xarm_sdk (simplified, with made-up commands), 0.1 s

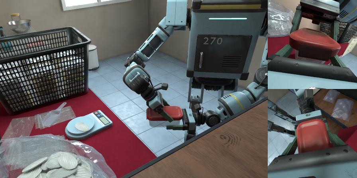R 414 -246 151, -11 64 -76, 98 18 1, 97. L 411 -251 109, 17 -98 1, -98 -17 0, 110. Camera 1280 -194 782, -84 -21 -50, -22 98 -5
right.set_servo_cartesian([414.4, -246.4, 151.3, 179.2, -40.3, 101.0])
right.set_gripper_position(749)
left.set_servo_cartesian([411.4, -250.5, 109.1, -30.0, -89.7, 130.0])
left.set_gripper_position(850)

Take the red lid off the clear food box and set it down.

right.set_servo_cartesian([414.4, -246.6, 151.8, 179.2, -40.3, 101.0])
right.set_gripper_position(674)
left.set_servo_cartesian([411.4, -250.4, 109.1, -30.6, -89.7, 130.7])
left.set_gripper_position(557)
